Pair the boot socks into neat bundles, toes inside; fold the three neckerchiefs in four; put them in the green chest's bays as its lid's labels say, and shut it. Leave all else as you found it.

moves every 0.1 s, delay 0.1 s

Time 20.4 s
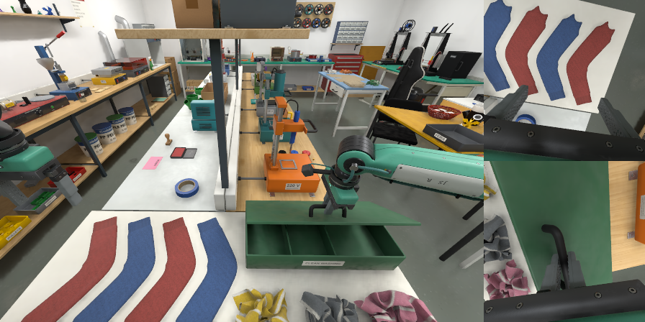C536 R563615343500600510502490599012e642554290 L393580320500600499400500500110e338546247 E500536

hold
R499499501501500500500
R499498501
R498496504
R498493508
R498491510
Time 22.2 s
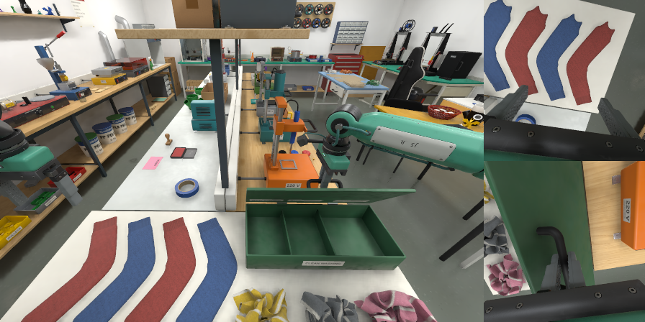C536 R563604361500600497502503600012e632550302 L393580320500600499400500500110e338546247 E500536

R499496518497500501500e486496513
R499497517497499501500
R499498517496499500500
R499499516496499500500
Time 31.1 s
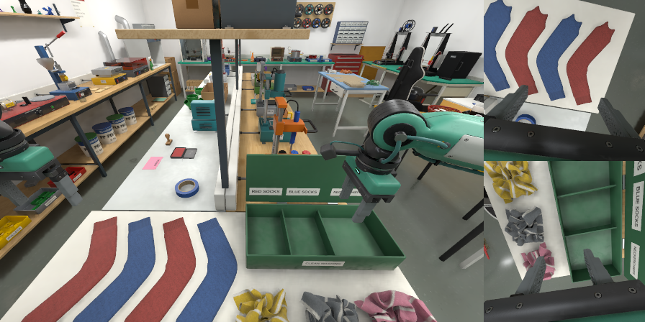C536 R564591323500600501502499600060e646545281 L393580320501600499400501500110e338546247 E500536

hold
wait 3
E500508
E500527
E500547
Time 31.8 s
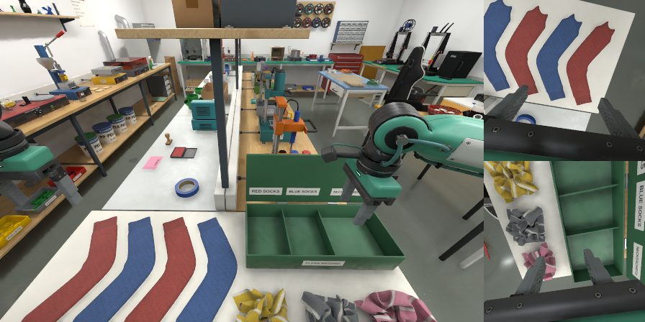C537 R564591323500600500502500600060e647544281 L393580320501600499400501500110e338546247 E500536

E500554
E500540
hold
hold
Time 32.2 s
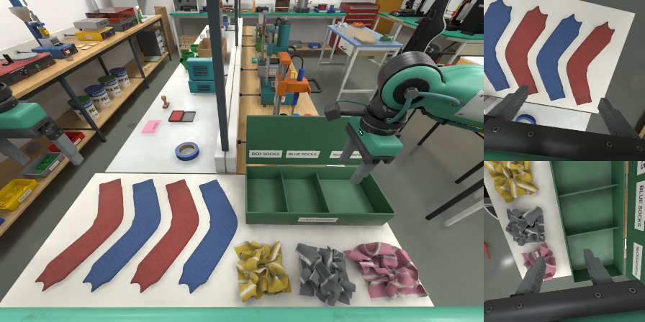C548 R564587325500600500502500600060e647540283 L393575321501600499400501500110e338542249 E500548

hold
hold
hold
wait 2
B498505500
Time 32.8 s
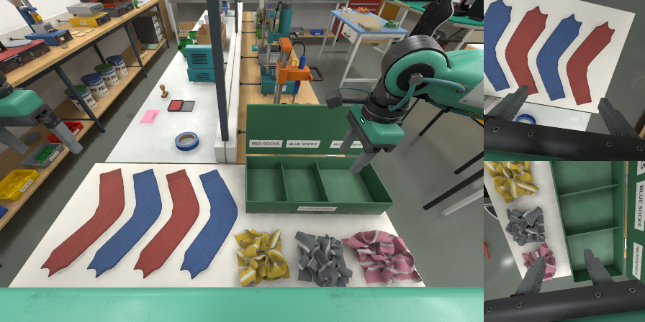C549 R564586325500600500502500600060e647540283 L393575322501600499400501500110e338541249 E500549

B495514499
R498499498 B490524499
B487533499
B483541498
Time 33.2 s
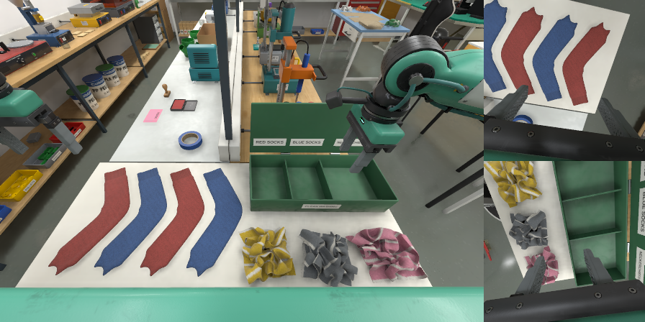C549 R563587325500600500502500600060e645540283 L392575321500600499400500500110e337542248 E500549

B481549497
B478554498
B477559498
B475562497
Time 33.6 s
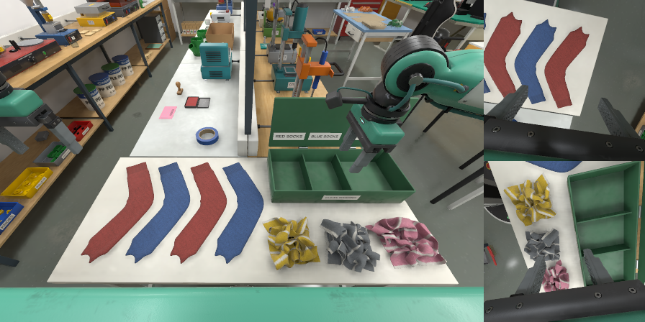C549 R563587325500600500502500600060e646540283 L392575321500600499400500500110e338541249 E500549

B475562497
B475562498
B476561498
B477558497
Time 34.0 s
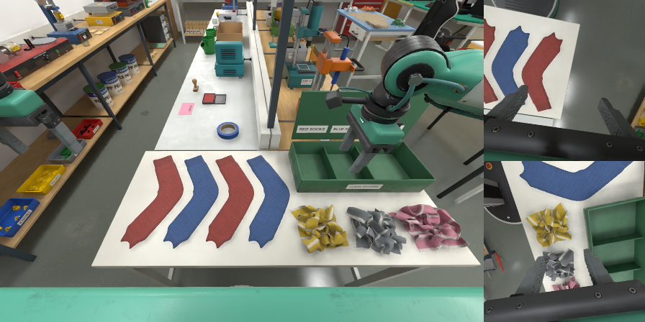C549 R564586325500600501502499600060e647540283 L393575322501600499400501500110e338541249 E500549

B480551497
B482546498
R503500499500500500500 B485538499
R503500499 B488530499
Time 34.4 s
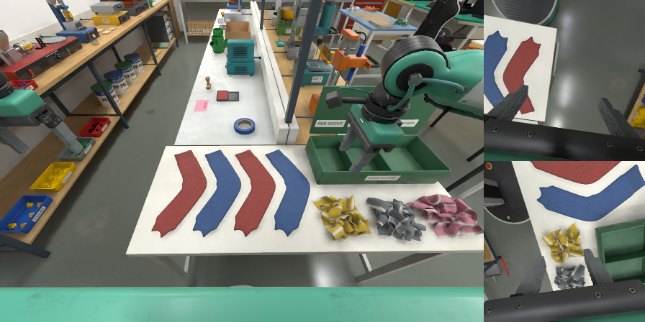C549 R564586325500600500502500600060e647540283 L393575322501600499400501500110e339541250 E500549

B492520499
B496511499
hold
hold
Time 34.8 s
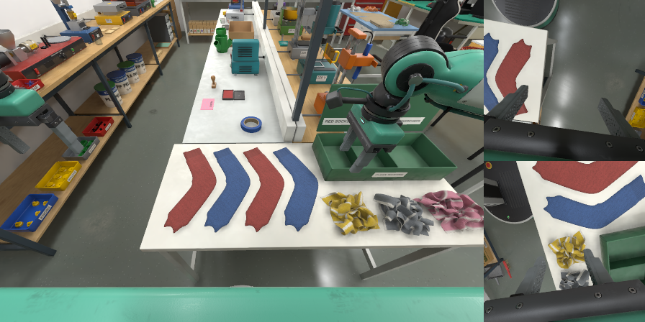C549 R564586325500600501502499600060e648540284 L393575322501600499400501500110e340541250 E500549

hold
hold
hold
hold
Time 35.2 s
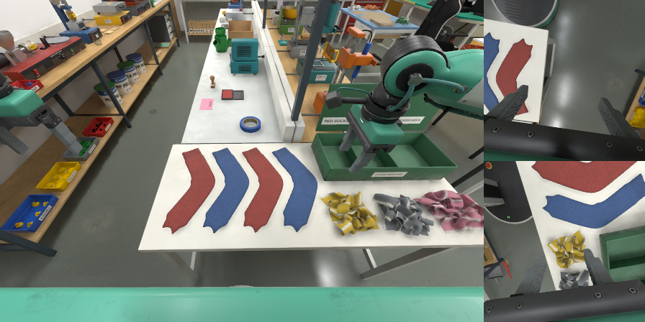C549 R564586325500600501502499600060e646540283 L393575322501600499400501500110e338541249 E500549

hold
hold
R500500499500501500500 L503500500500503500496
R499500498500502500500 L504501501500506500493
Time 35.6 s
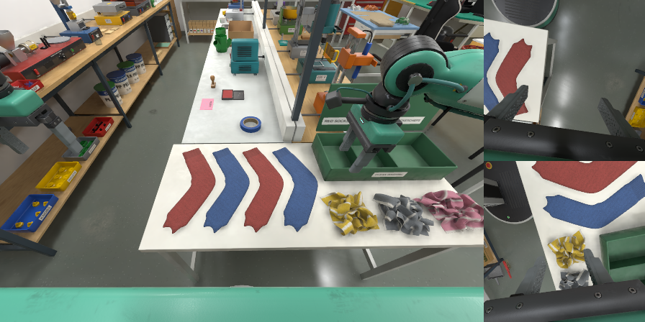C549 R563586325500600500502500600060e646540283 L393575322501600499400501502106e338541249 E500549

R497502498500503500500 L507502504500508500500
R496503498500503500497 L511503506500508500496
R494504498500503500500 L515504508500507500500
R493505498500503500500 L519506511501507500496
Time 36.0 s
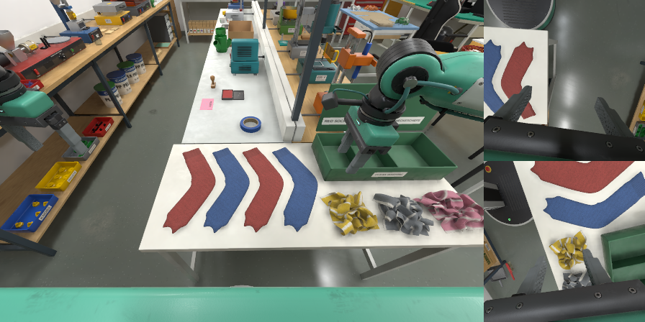C549 R562587325501600500506500600057e646540284 L396577324501600499401501512099e339539252 E500549

R492506498500503501500 L521507513501507500500
R491507498500503501500 L523509514500508500496
R490508497500503500500 L526509516500508500500e513481527
R488509497500503500497 L529510518500507500497e516479530
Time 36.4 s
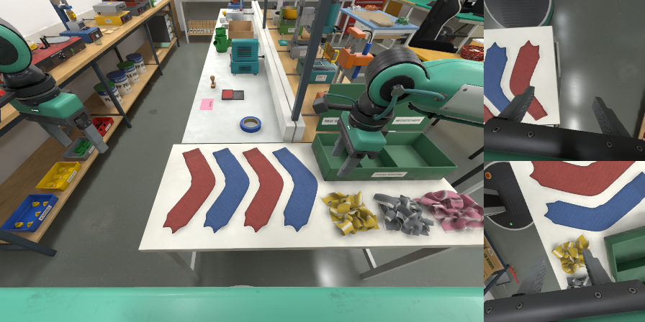C549 R557591324500600500511500599057e643540288 L407581332500600499403500524091e344531263 E500549

R487510497501503500500 L530512519500507500500e518481532
R487510497501503500500 L532513520501507500496e520484534
R486511497500503500500 L534513521501507500500e522487536
R485512496500503501500 L536513522501508499496e526488538
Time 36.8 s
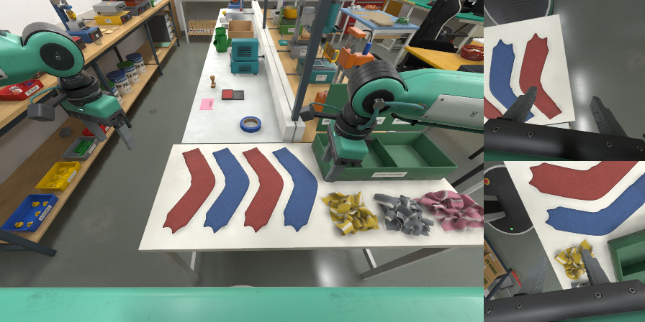C549 R551596323501600500516499599054e639540294 L421587341500600499406500535084e353523278 E500549

R485512497500503501500 L536514523500508499500
R484512497500503500500 L537515523500507500496
R484513497500503500497 L538516523501507500500
R484513497500503500500 L538516524501507500496e533499537
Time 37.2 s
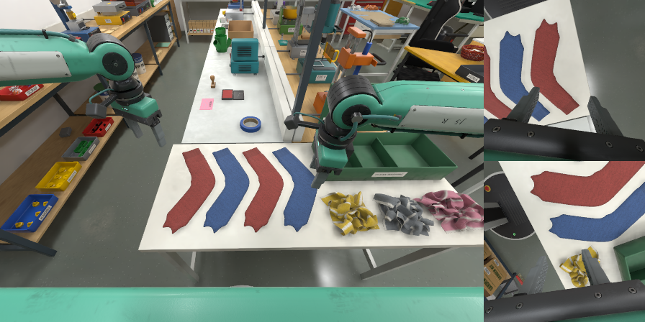C549 R544602322500600500520500598052e634541300 L437594351500600499411500545076e366520294 E500549

R484514496500503500500 L538516524501507499500e535501536
R484514496500503501500 L539517524501508499497e536504535
R483514497500503501500 L538517524500508500500e536508533
R483514497500503500500 L538517524500507500496e538510532
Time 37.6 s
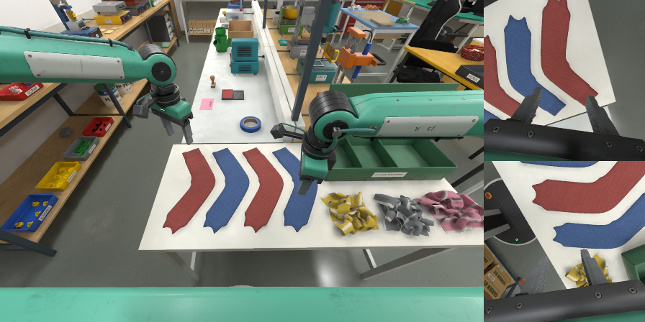C549 R537608321500600500525500597051e628543306 L454602362500600499417500555069e381522309 E500549

R484515497500503500500 L537518523501507500500e537513529
R484515497500503500497 L535518522501507500496e537513526
R484514497500503500500 L534517521501507499500e536515523
R485513498501502501500 L533516521501508499496e535516521
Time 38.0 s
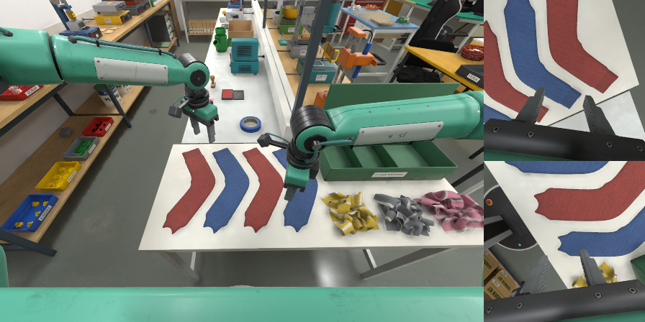C549 R530615320500600500529500596048e621546313 L470610372500600499423500564061e397527320 E500549

R485515497501502501500 L531517519501508500500e534518519
R486515497500503500500 L530517518501507500497e534518517
R487514498500503500500 L528517516500507500500e533520515
R488514498500503500497 L526516515500507500496e531518512
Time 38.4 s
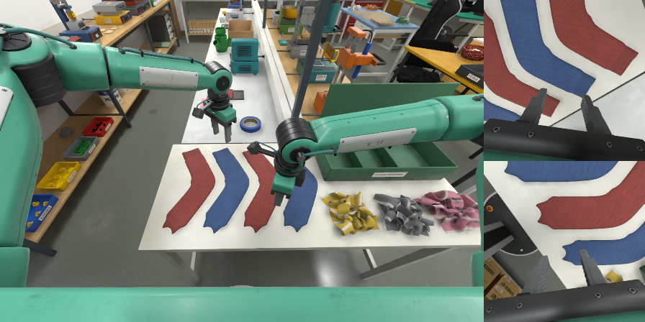C549 R524622319500600500533500594048e615549317 L483618381500600499431500572054e411534327 E500549

R489514498500503500500 L523516513501508500500e528517510
R490513499500503500500 L520516511501507499500e524517508
R490513498500503500500 L518516509501506499500
R490515499 L517517508501505500497
